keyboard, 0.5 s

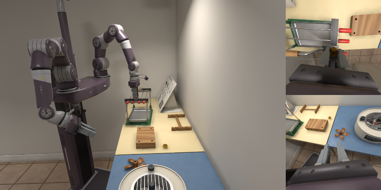R -271 413 739, 72 64 27, 35 0 -94, 26. L -73 388 1219, 1 100 0, -25 0 -97, 27. Base. Camera 631, -2 30 95, 100 5 0

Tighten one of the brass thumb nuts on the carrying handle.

L> d1 q3 z15
